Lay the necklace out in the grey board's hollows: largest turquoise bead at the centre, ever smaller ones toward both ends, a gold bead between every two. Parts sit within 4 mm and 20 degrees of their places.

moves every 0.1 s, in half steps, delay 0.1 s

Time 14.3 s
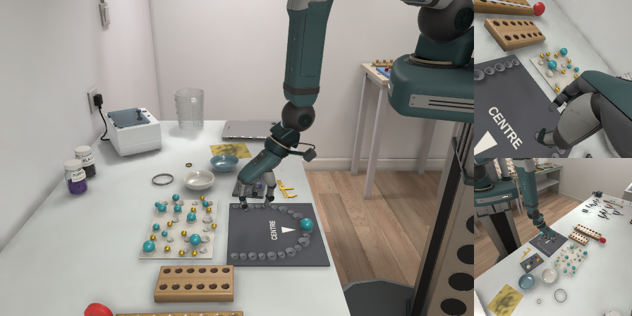C526 R506627445506600498403505477021t515522625i515572626m507543574e544486460

R400500534497518502500
R402502533495516503500
R401502531495516503500
R400502534497514502500
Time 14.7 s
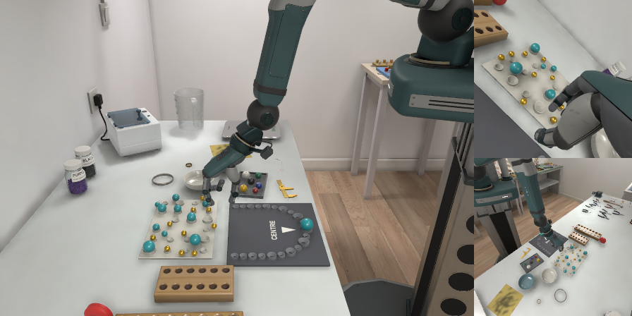C526 R484627452504600494401503490021t515522625i515572626m507543574e541490466

R400502534497514502500
R402502533496514505500
R404504532496512505500
R412504526498510504500
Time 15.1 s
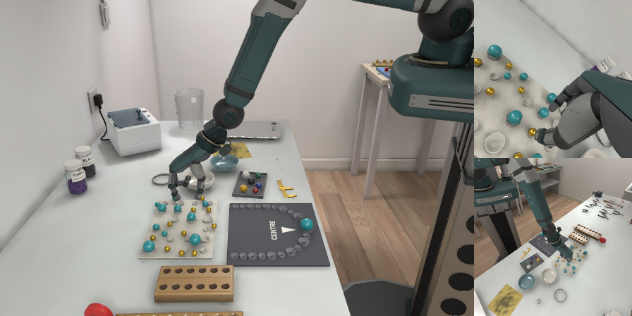C526 R462628458502600491400502500021t515522625i515572626m507543574e536499472

R425504525498508501500
R444502520498506501500
R463502512
R481502508
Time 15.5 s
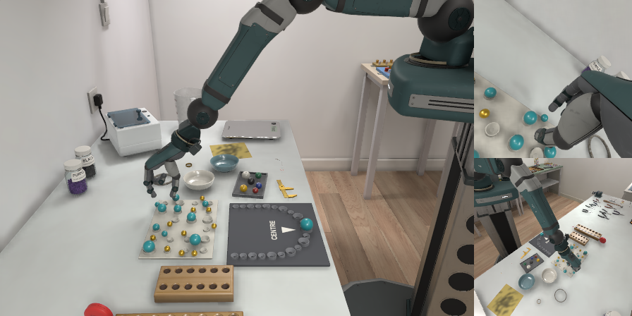C526 R447629462501599490400502506021t515522625i515572626m507543574e534509475

hold
hold
hold
R492506503t500503499i500495499
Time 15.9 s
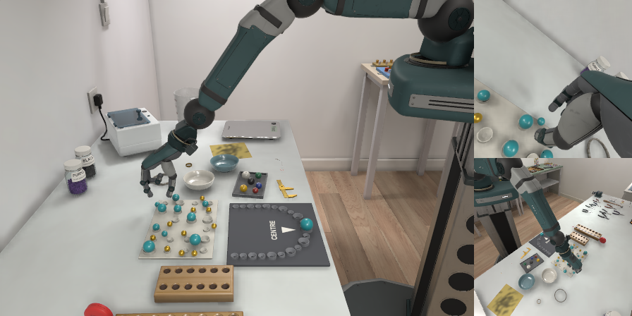C526 R446629463501599490400501506021t515522625i515572626m507543574e533511475

R486514504500502500500t501511498i502487497m500500498
R488526503t500504499i500495499m500501500
R494534502t501511498i502489498m500500498
R498528501t500499501i500502501m500500501
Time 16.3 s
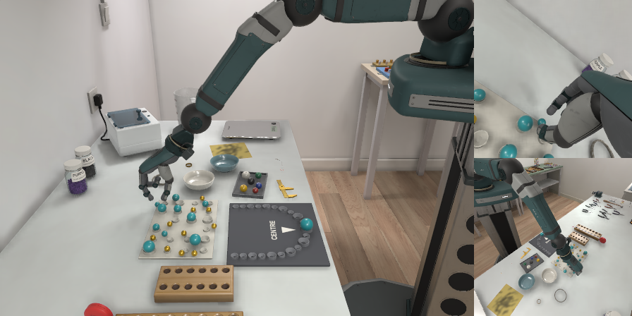C526 R444633464501599490400501506010t516529623i516563624m507543573e533516476

R500516500t500508498i501492498m500500499
Rt499495502i498506502m499500502
R500500500t499496501
Rt500494502i499508502
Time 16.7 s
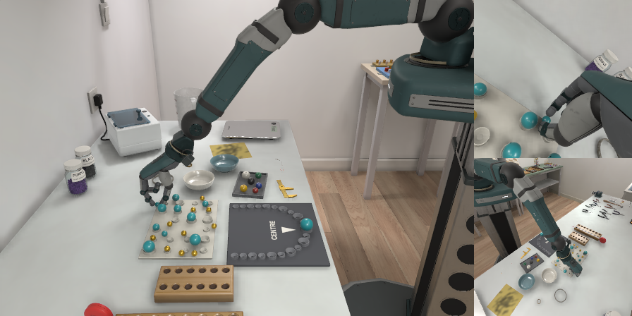C526 R444636464501599490400501506007t515531624i516562625m506543574e532520476

Ri500503500
Rt500499500
Rt500507500i500494500
Ri500495500
Ri500495500
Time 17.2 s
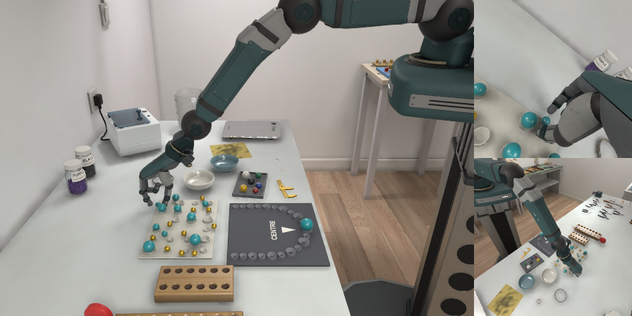C526 R444636464500599490400501506011t515528625i515565626m506543575e532520476

Rt500505500i501494500
Rt500505500
Rt500502499i500498499
Rt500505498i500495498m500500498
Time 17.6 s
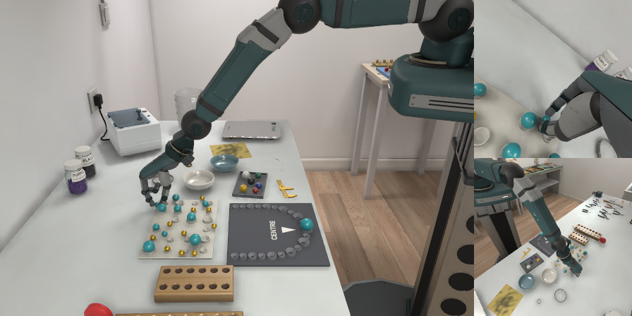C526 R443636464500599490400501506003t515534625i516560626m506543575e532519476

Rm501500497
R500498500t501507498i501494498
R500490500m500500497
R504480499
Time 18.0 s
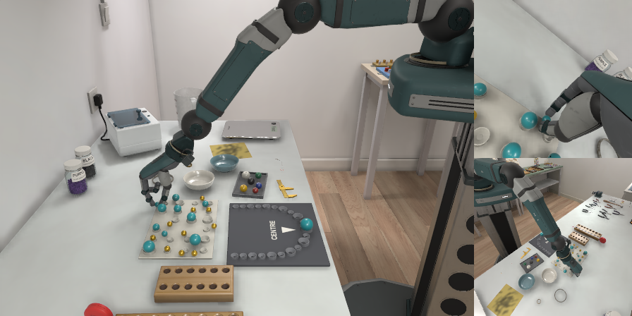C526 R444636464500599490400501506002t515535624i516559626m507543572e532519476

R525470498500498500500m500500497
R548464497502496499500
R574470497503492498500m500500497
R595480495507490496500
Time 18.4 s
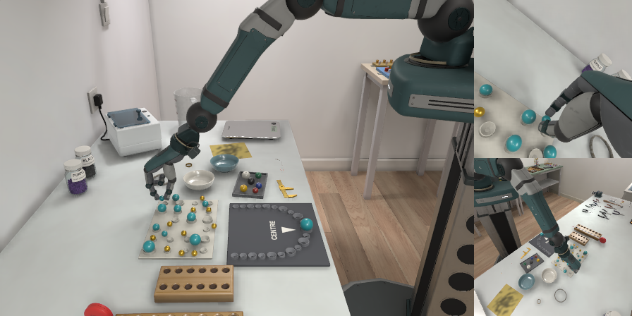C526 R451629463501600491400501504002t515535624i516559625m507544569e534506475

R604488491507488496500
R606494490507486496500
R607500492508486495500
R604506491507486493500
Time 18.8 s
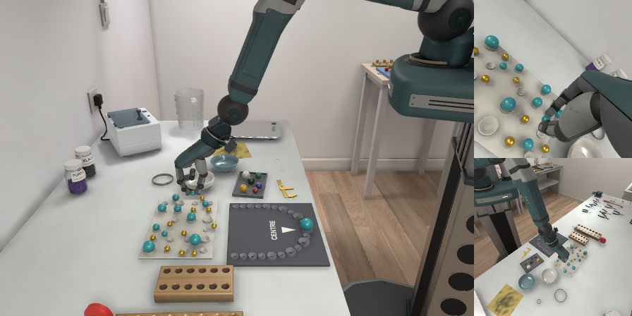C526 R471627462503600495400503496002t515535624i516559625m506544567e537495474

R597514491506488494500
R584520493505490497500
R556528494503494498500
R529532497
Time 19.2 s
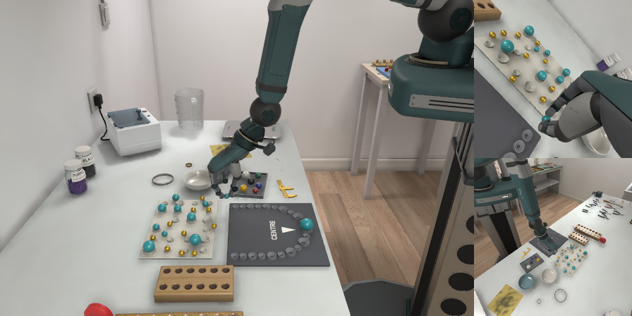C526 R492629461506600500401506488002t515535624i516559625m506544567e540490472

R511526498501498497500
R502516499
R500506500500500500500
hold
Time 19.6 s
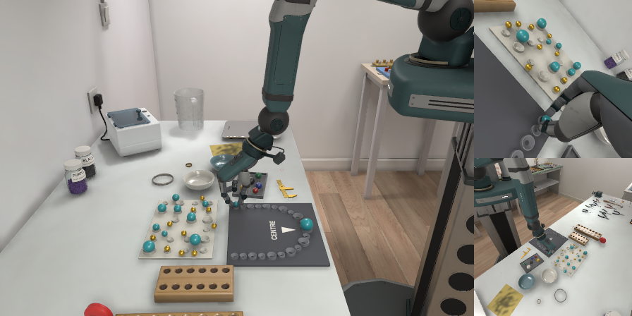C526 R496635461507600501401507486002t515535624i516559625m506544567e538494471

hold
Rt500503499i500497499
Rt500501500i500499500
Rt500498500i500502500
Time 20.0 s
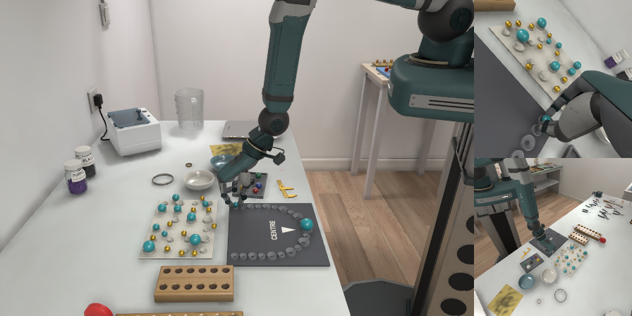C526 R496635461507600501401507486003t515534624i516559625m506544567e538494471

Rt500496500i500504500
Rt500496500i500504500
Rm500500501
Rm500500502
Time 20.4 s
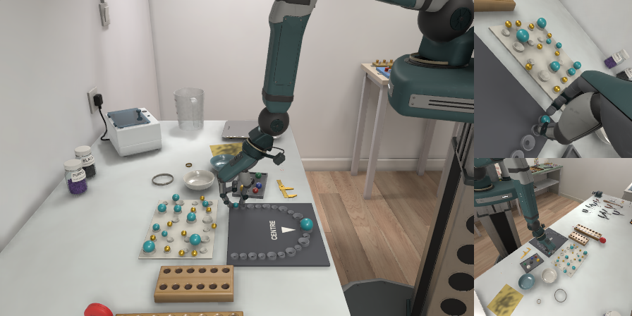C526 R496635461507600501401507486008t515530625i516563626m506544567e538494471

Rm500500505
R500494500i499500500m500500505
R500486500m500499503
R498476497501496504500m500500502
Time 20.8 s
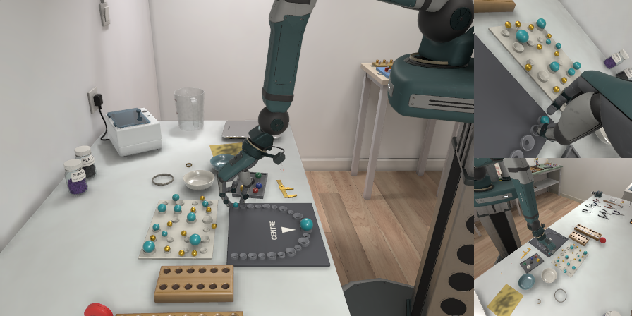C526 R496634461507600501401507486009t515530625i515564626m506543573e539493471

R495466489503492508500m500500502
R490468478505486511500
R484478468508478519500
R482490462510476522500
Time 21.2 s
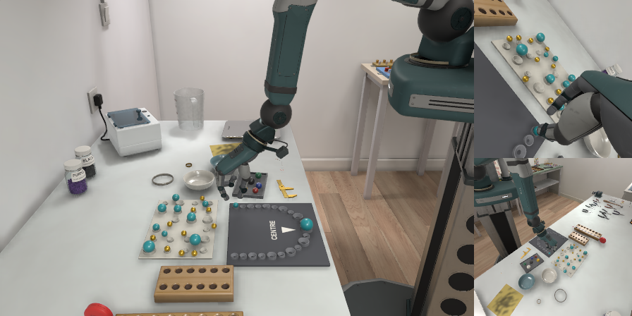C526 R494628458499600504402500478009t515530625i515564626m506543574e540489469

R483498459510476522500
R483502459508476523500
R483504459509476525500
R484506460508478523500
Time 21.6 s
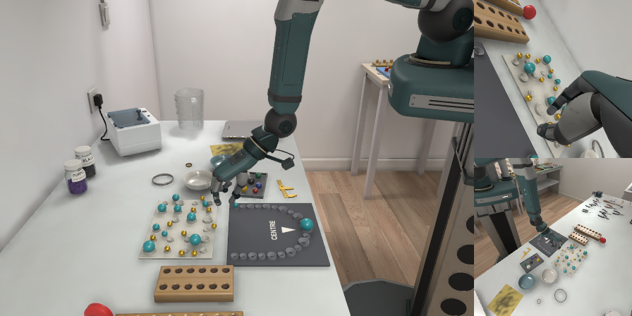C526 R489627449481598509409486460009t515530625i515564626m506543574e540492464

R484508465508482519500
R486506471504486514500
R489504479504492509500
R497504488501496504500
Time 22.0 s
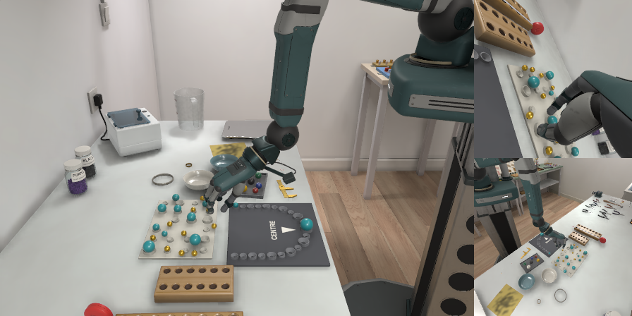C526 R485628442467594511417477448009t515530625i515564626m506543574e539497460

R498502494
hold
hold
hold
R497508495500498500500
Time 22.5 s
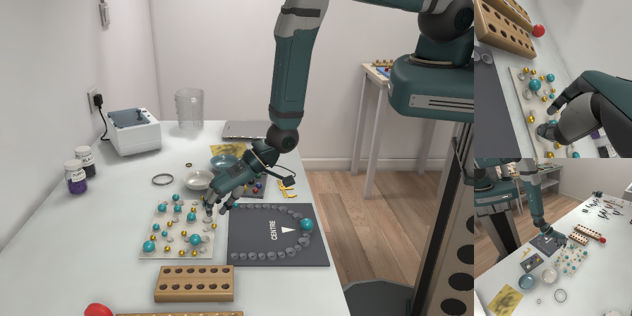C526 R484629441466593511418476447009t515530625i515564626m506543574e539499459

R493516490
R493526490500498500500
R496534493
R499528498
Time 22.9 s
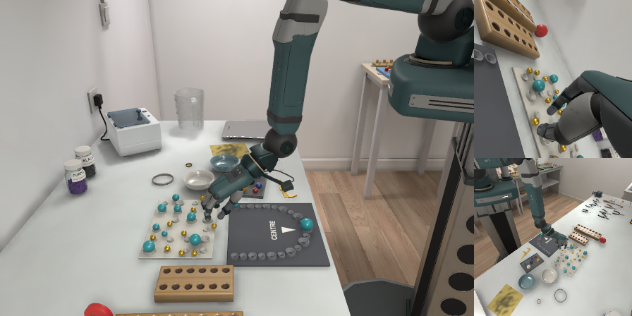C526 R483632440466593511419476446009t515530625i515564626m506543574e539502458

R500516500
hold
hold
R500500500
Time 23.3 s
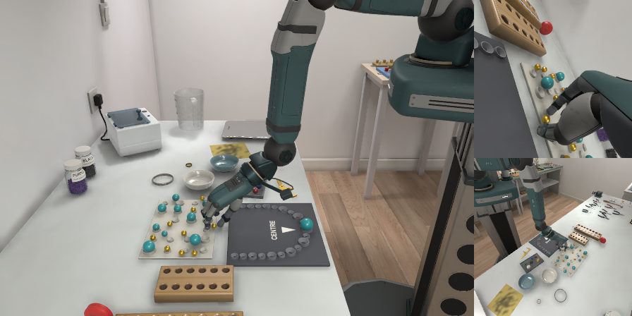C526 R483637439466593511419476446009t515530625i515564626m506543574e538506457

hold
Rt500506500i501494500
hold
Rt500506500i501494500
Ri500495500
Rt500504498i500494498m500500499
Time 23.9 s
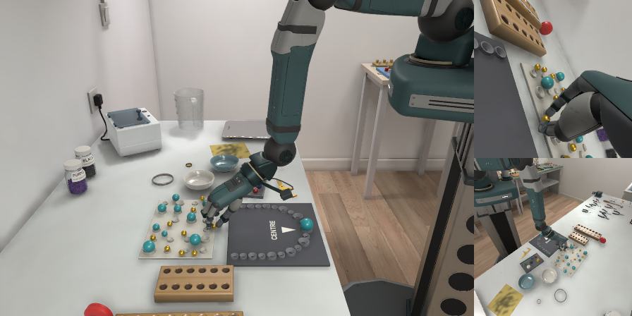C526 R483637439466593511419476446003t515534625i516560626m506543574e538506457

Rt501505498i501494498m500500497
R500498500t500508498i501492498
R500492500m500500497
R504482502m500500497
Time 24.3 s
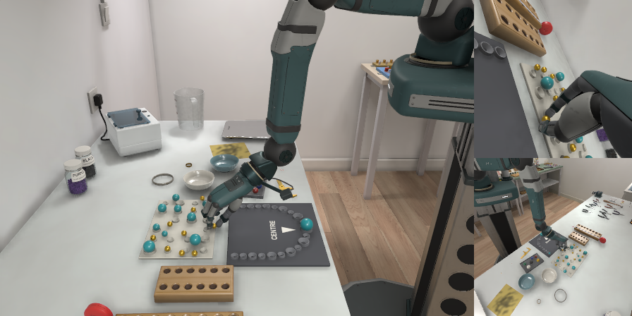C526 R483636439466593511419476446002t515534624i516559626m506543572e538506457

R515470509502500499500t501507498m500500497
R530464516501500497500
R552468528501502494500m500500498
R572478537502504492500
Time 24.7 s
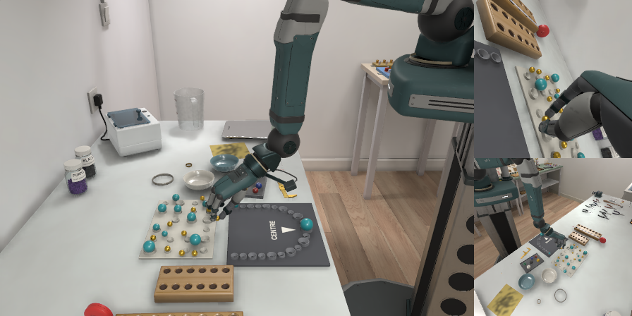C526 R486631441466593511419477446001t515535625i516558627m507543569e539500458

R581488543502504492500
R584494545503504491500
R584500545503506491500
R582506545503506491500
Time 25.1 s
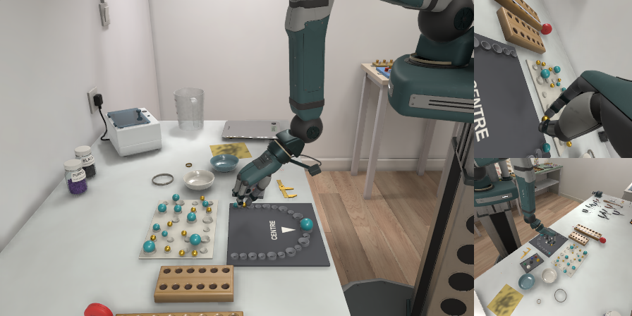C526 R504627450472595514416483448001t515535625i516558626m507544568e541493461

R571516539502506492500
R559524531503504493500
R535528520502502496500
R517528511501502497500
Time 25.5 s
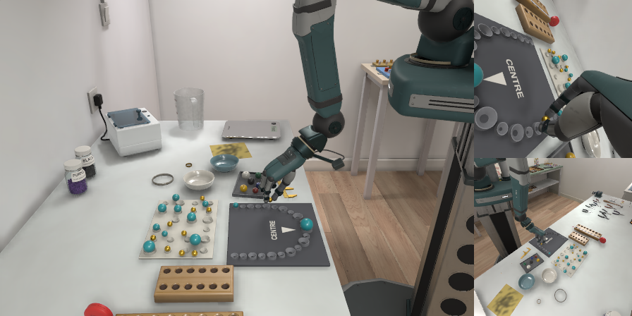C526 R520630458478596516413488451001t515535625i516558626m507544568e539495464

R505520504
R500512500
hold
R500502500
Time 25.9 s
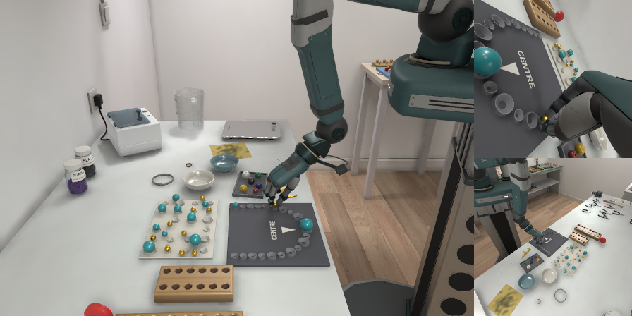C526 R522635459480596516413490452001t515535625i516558626m507544568e538500464

hold
hold
Rt501505499i501494498
Rt500502500i500498500
Rt500499500i500501500
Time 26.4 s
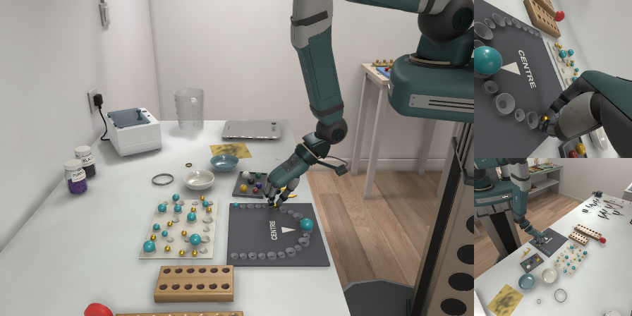C526 R522635459480596516413490452002t515535625i516558626m507544568e537500464

Rt500497500i500503500
Rt500495499i499505499
Rt500493499i499508499m500500502
Rt500497499i499505499m500500505
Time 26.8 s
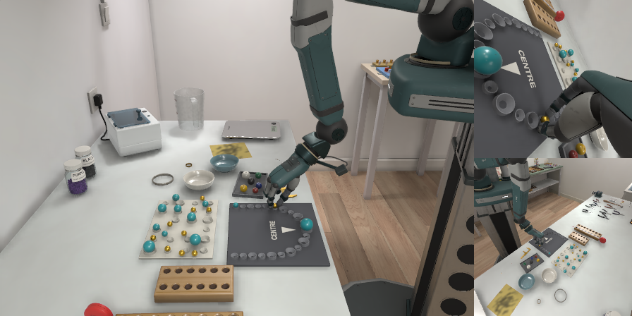C526 R522635459480596516413490452006t515531625i515561626m507543568e537500464

Ri500502500m500500505
R500498500t500502500i500499500m500499503
R500490500m500500502
R497482502
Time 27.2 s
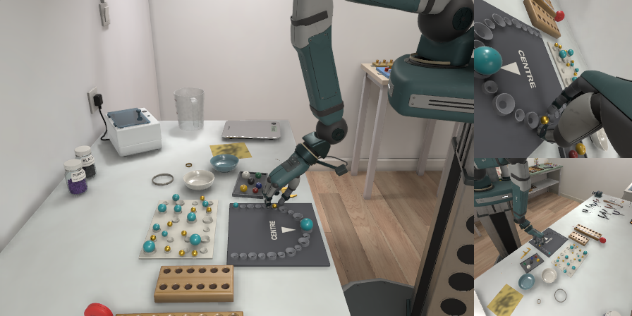C526 R522635459480596516413490452011t515528624i515566626m507543572e538500464

R482470505497504499500
R463464510495510496500
R439472516493518493500
R416484521489524490500
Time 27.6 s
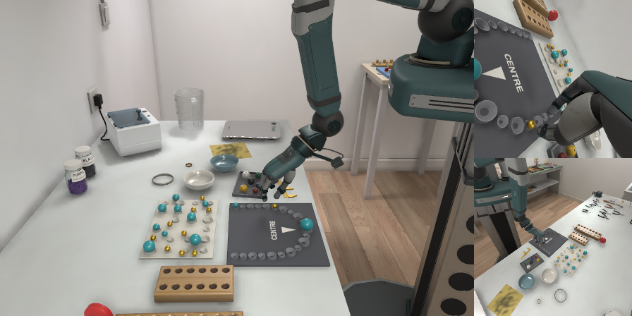C526 R518629460481597516411490456010t515530624i515565626m507543573e540493466

R404492525485528488500
R405498526485530488500
R405500526486528490500
R407504525486526490500
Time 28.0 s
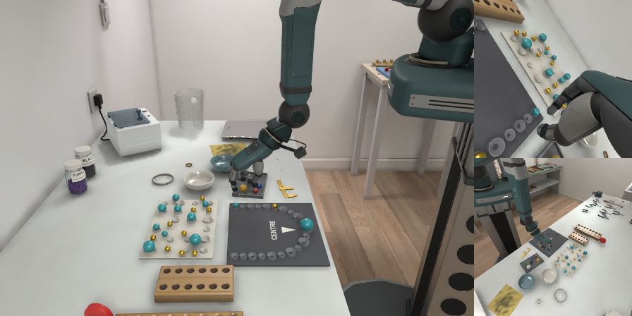C526 R499627465492599509403495475010t515530624i515565626m507543574e540489472

R420504524490522492500
R435506518492516495500
R457504514496510498500
R475504509497504499500
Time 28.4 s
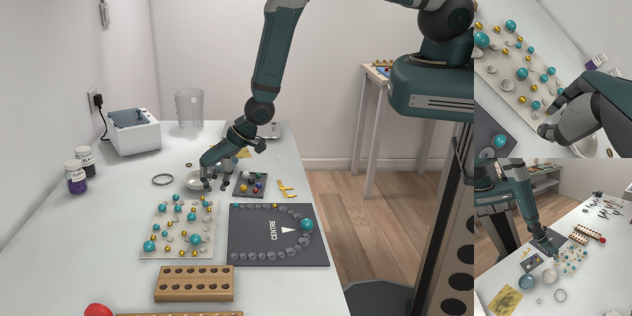C526 R481628469499600501400500492010t515530624i515565626m507543574e538493476

R488502503
R497500502500500500500
R498498501500500500500
hold
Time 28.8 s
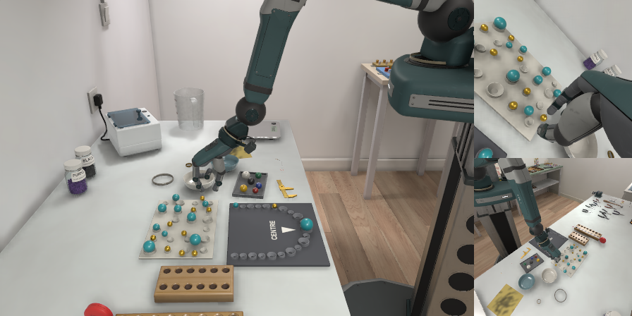C526 R478629470500600500400500494010t515530624i515565626m507543574e538494477

R500500500
R495502503
R488506503
R480516506500502500500
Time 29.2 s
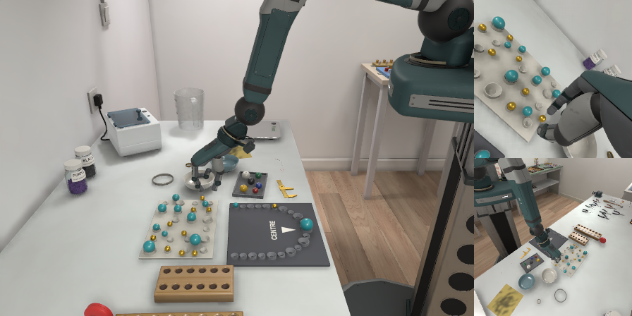C526 R477629470500600500400500494010t515530624i515565626m507543574e537494477

R477524505
R483528504
R495526503
R499516503
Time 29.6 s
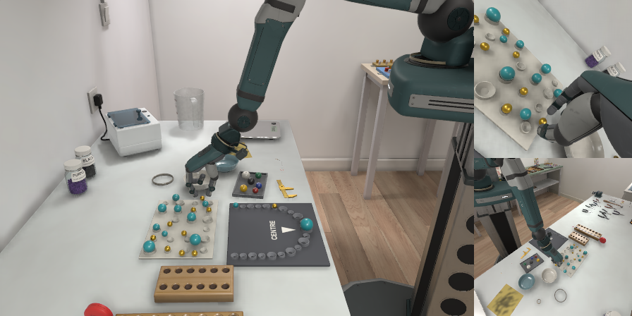C526 R473634471500600500400500495010t515530624i515565626m507543574e536500478

R500510500
hold
hold
hold
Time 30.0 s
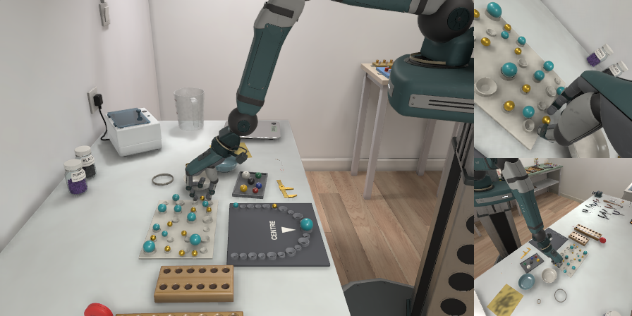C526 R473636471500600500400500495010t515530624i515565626m507543574e535502478

Rt501504500i501494500
hold
Rt500504500i501494500
Rt500504500i501494500
Rt500502500i500498499
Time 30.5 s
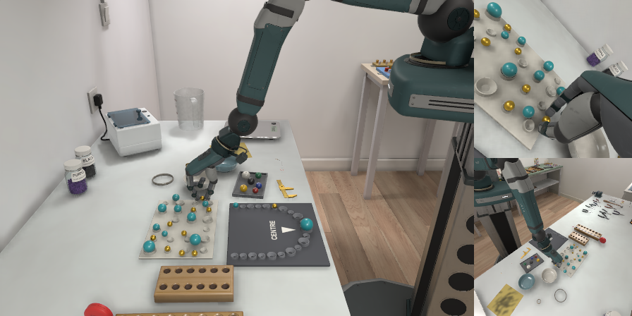C526 R473636471500600500400500495003t515533624i516559626m507543574e535502478

Rt500503499i500495498
Rt500504499i500495498m500500497
R501490502t501505498i501494498
R504480499m500500497
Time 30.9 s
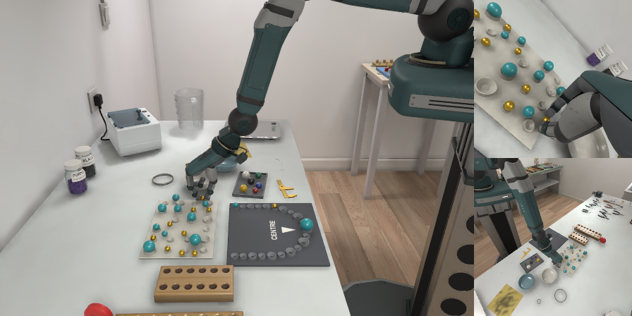C526 R473636471500600500400500495002t515533624i516558625m507543572e535502478

R514470496504494502500i501495499m500500497
R525466491509486503500t500505499m500500497
R539472486515478505500
R548482483518472505500
